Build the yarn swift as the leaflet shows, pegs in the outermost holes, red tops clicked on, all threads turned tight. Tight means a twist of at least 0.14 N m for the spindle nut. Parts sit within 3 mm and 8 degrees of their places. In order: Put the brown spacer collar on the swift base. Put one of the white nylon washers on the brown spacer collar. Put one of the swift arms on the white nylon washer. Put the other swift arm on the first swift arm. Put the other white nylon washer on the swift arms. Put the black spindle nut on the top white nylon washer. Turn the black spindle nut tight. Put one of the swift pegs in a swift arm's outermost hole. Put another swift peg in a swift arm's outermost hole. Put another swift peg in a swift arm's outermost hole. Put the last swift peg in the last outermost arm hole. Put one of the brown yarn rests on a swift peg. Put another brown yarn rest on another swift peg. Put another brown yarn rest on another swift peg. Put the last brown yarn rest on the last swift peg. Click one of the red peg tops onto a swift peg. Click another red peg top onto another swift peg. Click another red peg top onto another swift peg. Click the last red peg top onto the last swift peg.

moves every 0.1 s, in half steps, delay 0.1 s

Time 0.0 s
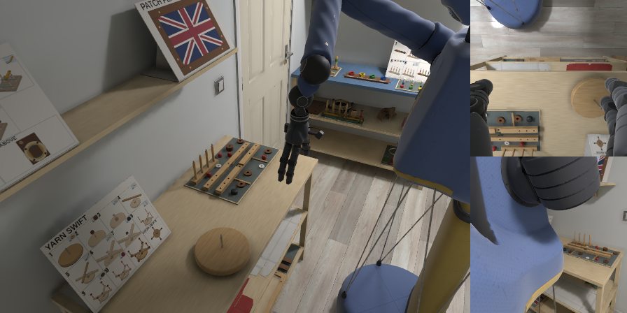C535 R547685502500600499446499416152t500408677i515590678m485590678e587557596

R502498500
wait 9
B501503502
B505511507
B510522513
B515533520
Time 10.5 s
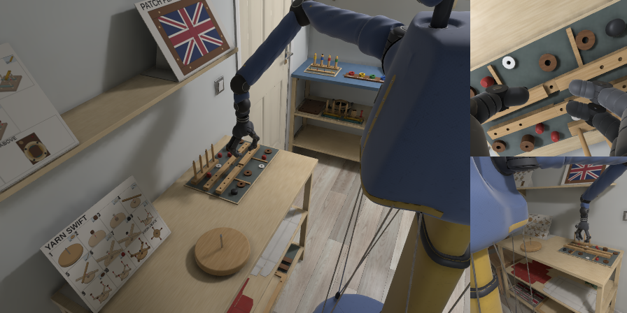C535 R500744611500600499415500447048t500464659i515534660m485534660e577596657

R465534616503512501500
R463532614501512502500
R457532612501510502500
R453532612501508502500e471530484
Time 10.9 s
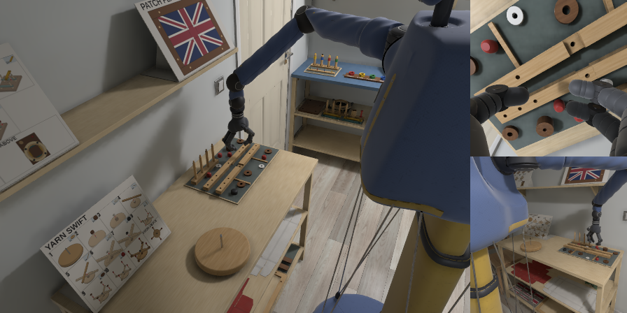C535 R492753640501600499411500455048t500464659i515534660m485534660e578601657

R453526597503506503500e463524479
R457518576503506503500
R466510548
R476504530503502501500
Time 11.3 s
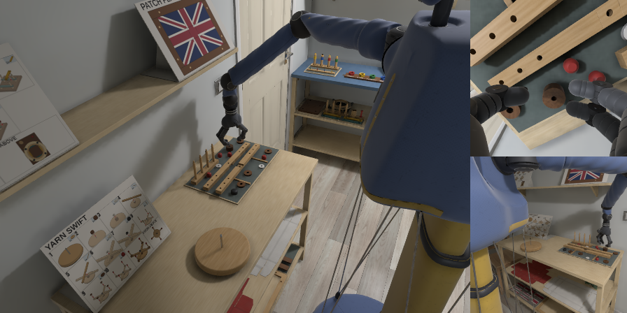C535 R483758657500600499409500459048t500464659i515534660m485534660e571605654

R489500514
R496498502
hold
hold
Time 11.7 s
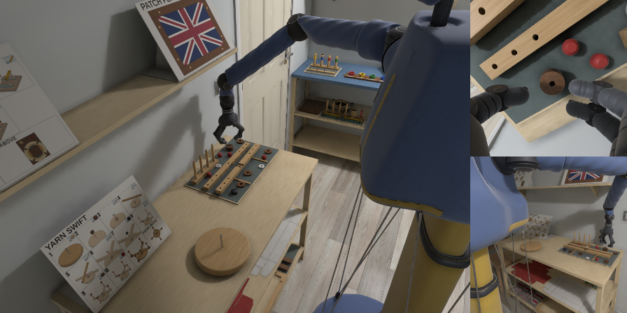C535 R481759659500600500409500459048t500464659i515534660m485534660e570606653

hold
hold
R502494495
R502492495
R502494495
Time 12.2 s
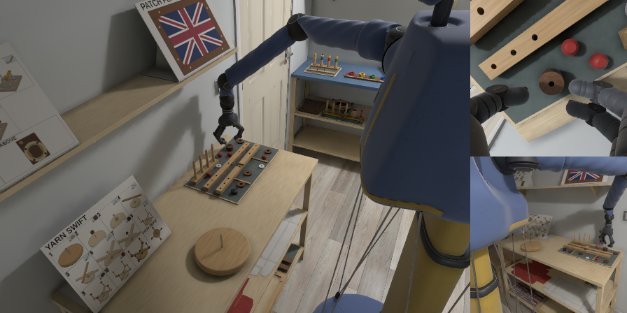C535 R481758659500600500409500459048t500464659i515534660m485534660e570606653

hold
hold
R501496497
R501500497
R498520496
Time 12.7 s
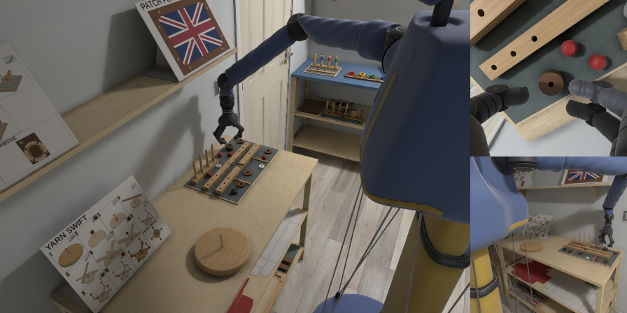C535 R481759659500600500409500459048t500464659i515534660m485534660e570606653

R498542496
R498550496
R498542496e481534482
R501526497e485522487
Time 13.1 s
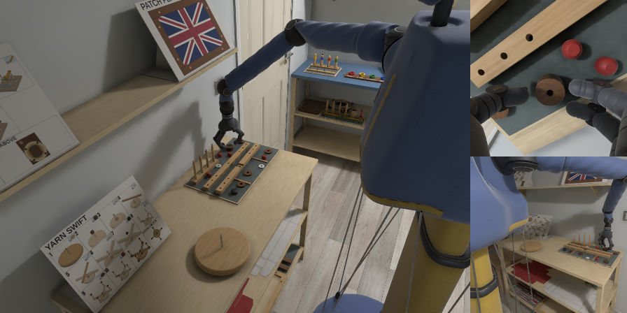C535 R481769659500600500409500459048t500464659i515534660m485534660e566612650

R504516498e489518490
R504506498
R501502497t500504500i500496500m500496500
R501500497t500505500i500495500m500495500
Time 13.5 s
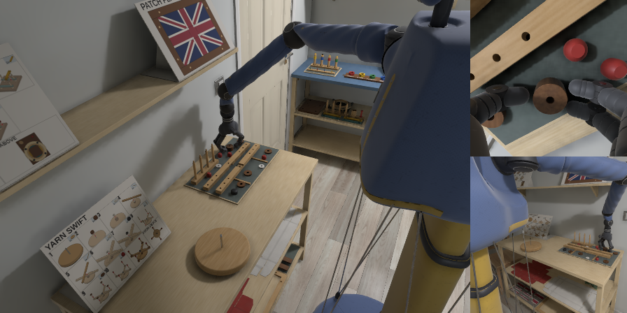C535 R481771659500600500409500459047t500464659i515534660m485534660e566614650

R501498497
Rt500506500i500495500m500495500
Rt500505500i500495500m500495500
hold
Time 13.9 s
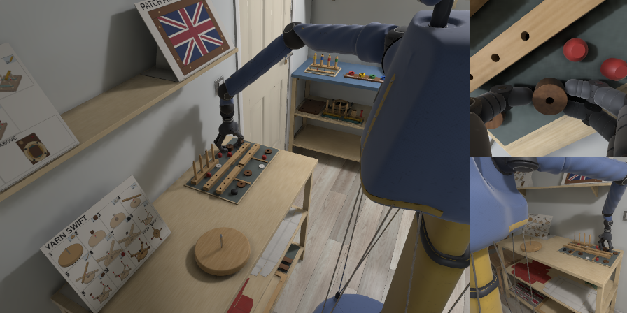C535 R481771659500600500409500459034t500471659i515527660m485528660e566614649

Rt500498500i500495500m500500501
Rt500500499i500499500m500499500
Rt500504497i500497498m500496498
Rt500508496i500496498m500494497
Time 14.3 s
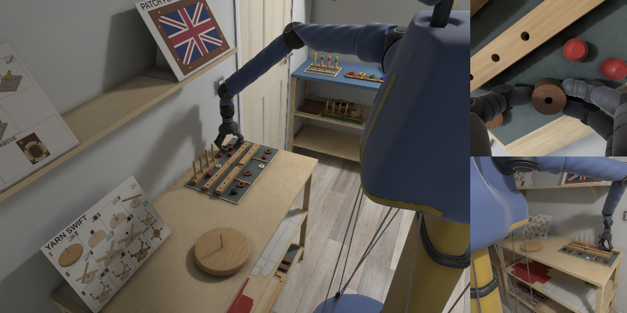C535 R481771659500600500409500459033t500471658i515525659m485527660e566614649

Rt500504499i500498499m500497499
Rt500504499i500498499m500496499
Ri500497499
Rt500506498i500495498m500494498
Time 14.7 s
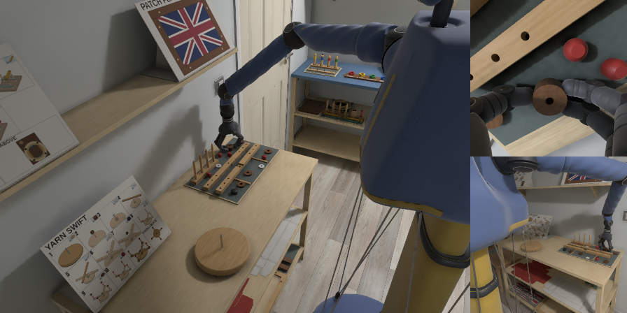C535 R481771659500600500409500459032t500472658i515525659m485526660e566614649

hold
Rt500507498i500494498m500494498
R501488497
R503480497
R512470493m500493498
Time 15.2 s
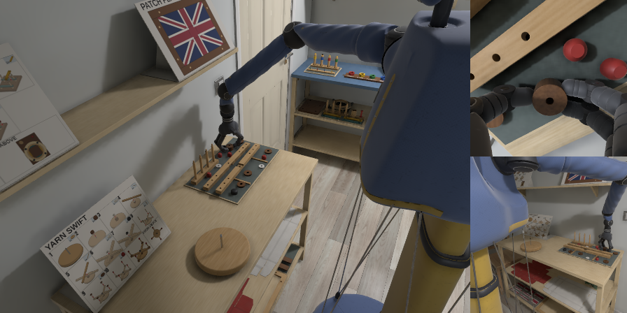C535 R481770659500600500409500459031t500473658i515525660m485526660e566613650

R522464486
R532458462i500493498
R537454434t500507497i500493497e525472517
R535452406e519474514
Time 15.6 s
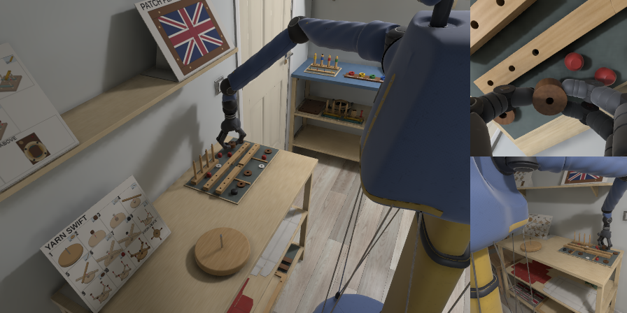C535 R487761649500600500409500459031t500472658i515525660m485526660e573607655

R527452388t500508497m500492497e510476507
R521458377e500482500
R516458373i500492497e484490494
R512462373e477494488
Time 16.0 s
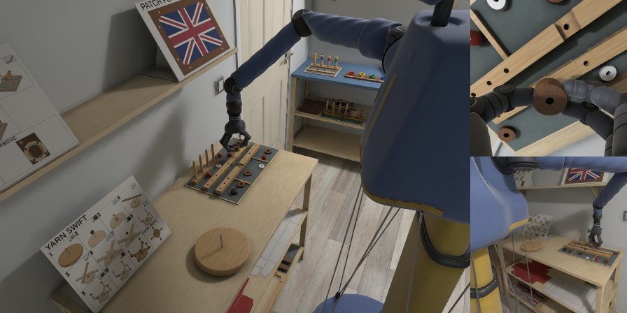C535 R491752624499600501409500459031t500472658i515525660m485526660e574602656

R510464373e466496482
R503464372e460492478
R506470369e454500474
R500468371e450500470
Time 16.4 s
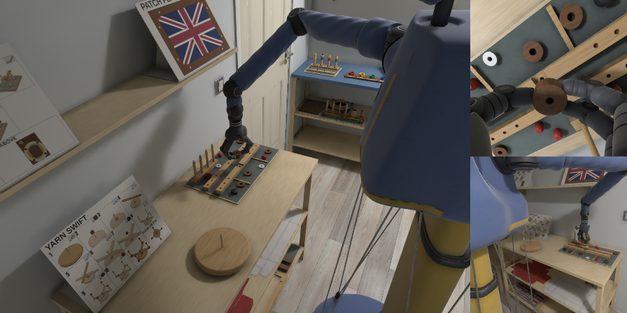C535 R492745598499600500409500459031t500472658i515525660m485526660e567600652

R500468371e443498464
R498472370e435498456
R498474370
R493474370
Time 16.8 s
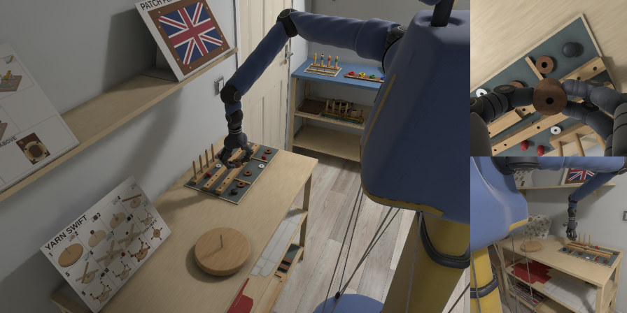C535 R491741574499600500409500459031t500472658i515525660m485526660e554599643

R494476372e428504440
R491476369e425504434
R490474367e424506426
R490480371e428506425
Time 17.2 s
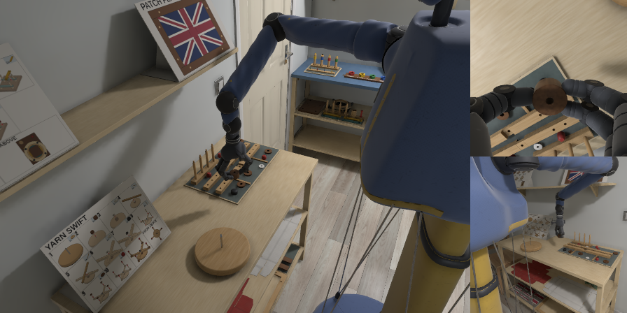C535 R489736547500600500409500459031t500472658i515525660m485526660e538600629

R487480370e426504416
R484482369e428506411
R483484370e433514407
R481486371e435510402
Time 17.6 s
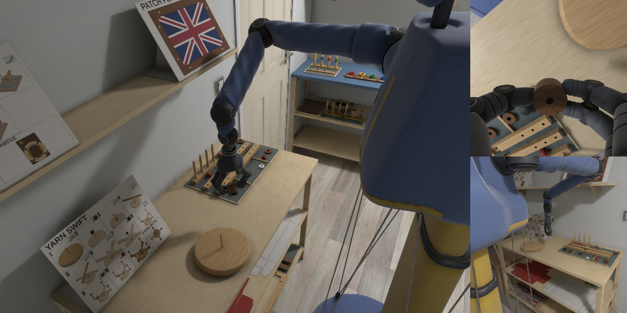C535 R485733521500600500409500459031t500472658i515525660m485526660e522601611

R480492369
R476494371
R473494374e448516392
R473500389e456512399
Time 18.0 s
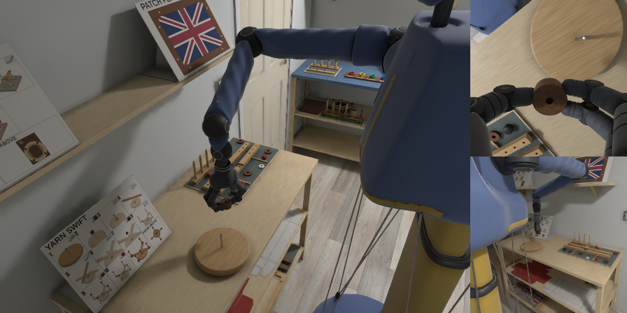C535 R480732494501600500409500459031t500472658i515525660m485526660e510603589

R474502411
R481502441
R487500460
R495500478
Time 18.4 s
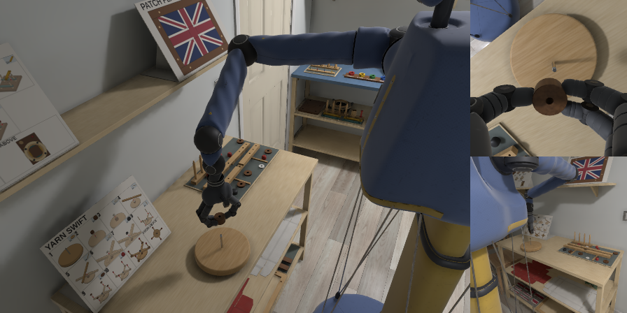C535 R475733480500600500409500459031t500472658i515525660m485526660e505605576

hold
hold
R503498497501500502500
hold
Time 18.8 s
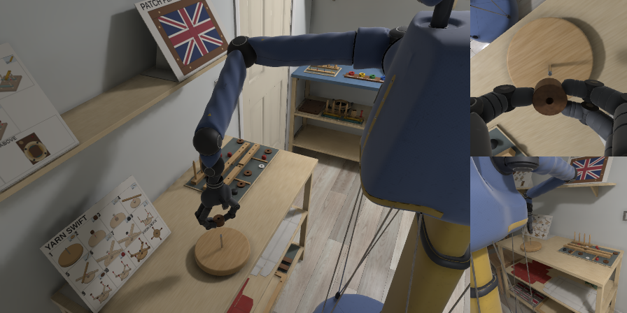C535 R475733479500600500409500459031t500472658i515525660m485526660e504606575

R501498497
Rt500508498i500492496
hold
R502498499
hold
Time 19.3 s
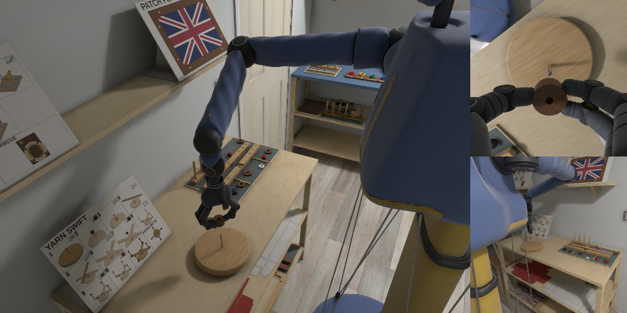C535 R475733480500600500409499459031t500472658i515525660m485526660e504606575

R502498499
hold
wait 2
R505522487
R508544479498500501500
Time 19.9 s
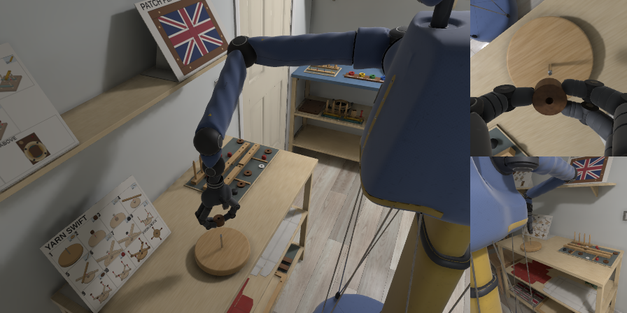C535 R475734479499600500409499459031t500472658i515525660m485526660e504607574

R509554481e500540485
R504546489e500528491
R504532494
R504518498
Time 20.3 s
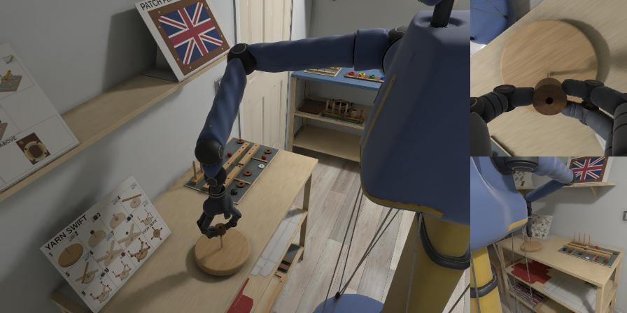C535 R476745477500600499409499459031t500472658i515525660m485526660e504614572

hold
hold
hold
hold
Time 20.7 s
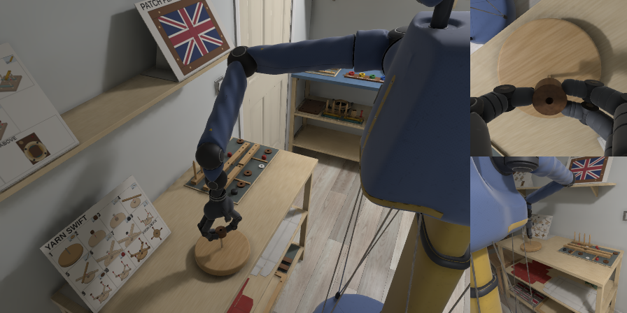C535 R476745477499600499409499459031t500472658i515525660m485526660e504614572

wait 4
R501500497
R499504498
R498508501
R498508501
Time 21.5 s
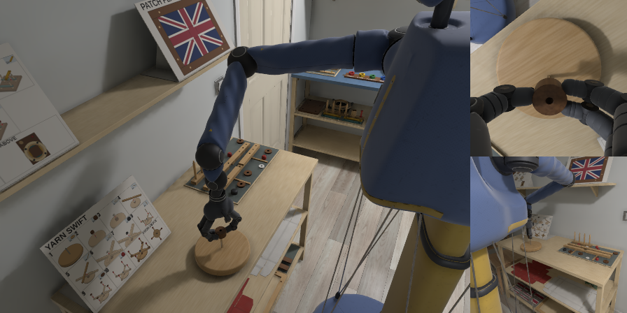C535 R476746477499600499409499459031t500472658i515525660m485526660e504615572

R502510499
R503516497
R503538497
R503556497
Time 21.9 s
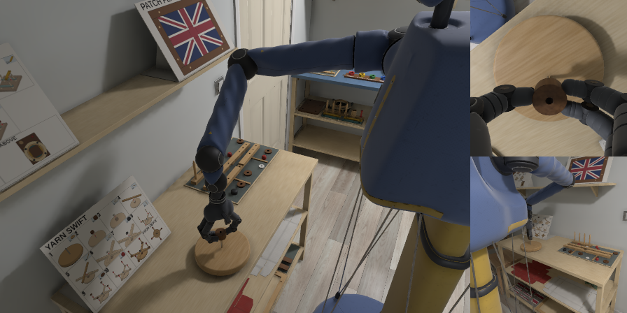C535 R476753477500600499409499459031t500472658i515525660m485526660e505618571

R504568498e505544487
R502564499e505540487
R501542497e505530491
R503520497e503516497
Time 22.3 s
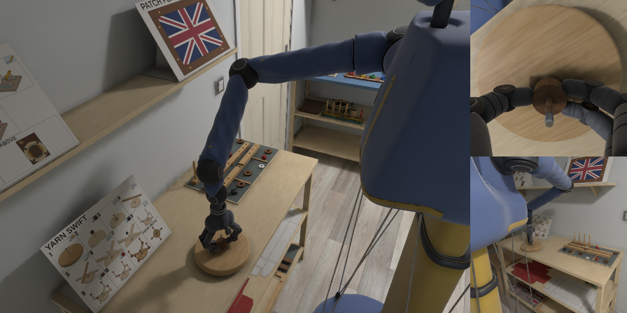C535 R476764477500600499409499459031t500472659i515525660m485526660e506626568

R501502497
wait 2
Rt500505499i500494497m500495499
Rt500504499i500495497m500496499
Rt500501499i500498499m500499499
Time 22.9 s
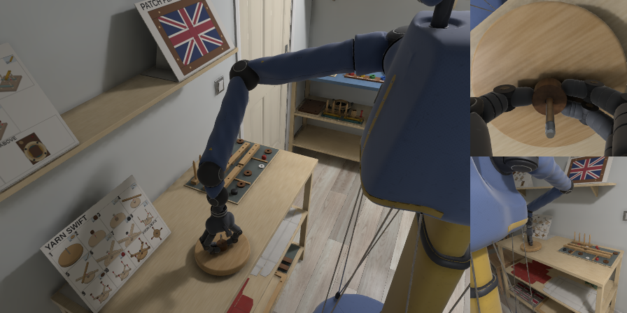C535 R476764477499600499409499459033t500471659i515526660m485527660e506626568

R501500497t500499500i500501500m500501500
Rt500498500i500502500m500502500
Rt500497500i500504500m500503500
Rt500496500i500505500m500504500
Rt500495500i500506500m500505500
Rt500497500i500504500
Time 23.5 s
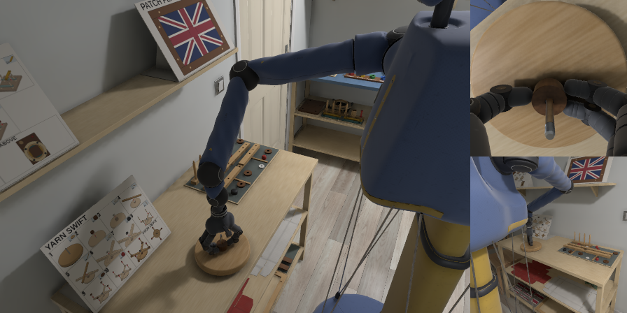C535 R476765477499600499409499459043t500466659i515531660m485531660e506626568

Rt500499500m500502500
hold
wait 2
R501478497
R500458500t500504500i500496500m500496500
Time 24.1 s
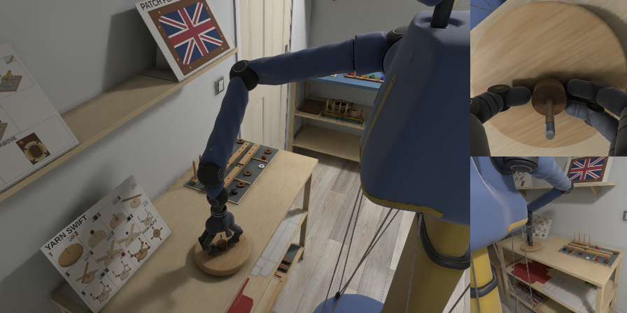C535 R476762477499600499409499459044t500466659i515532660m485532660e506626569

R488440512t500504499i500498500m500498499
R481438530t500503500i500497500m500497500
R479448568500502500500t500503499m500498499e510454559
R490468602499504498500t500506498i500496498m500495498e524464585
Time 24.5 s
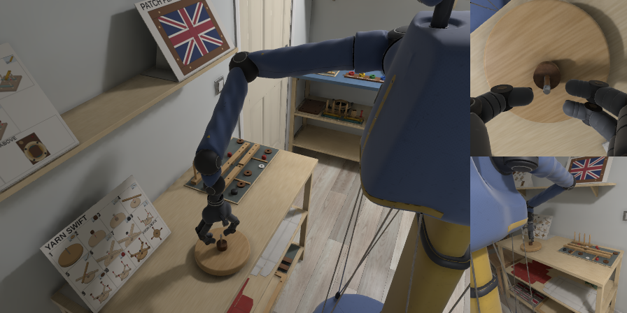C535 R473752484499600499409498460037t500470658i515530660m485530660e506617576

R503482626499506498500t500501500i500499500m500499500e536474602
R516490626501506497500t500502500i500497500m500497500e543482603
R524496625502506499500t500497501i500501501m500502501e549486601
R529498622502508499500t500498501m500501501e555492600
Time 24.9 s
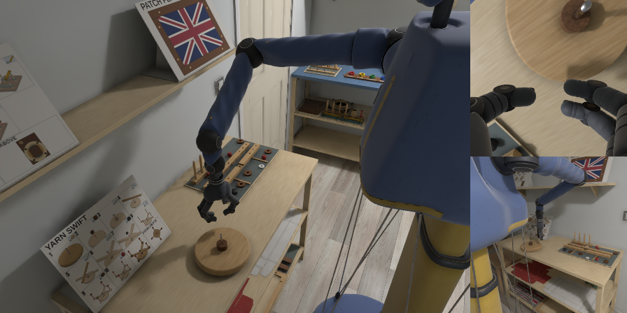C535 R476750514499600499407499464033t500472658i515527659m485527659e515612598

R535502620502508499500e561496600
R538504621500508500500e564492596
R539506620500508500500e570492596
R541506619502508499500e572496589
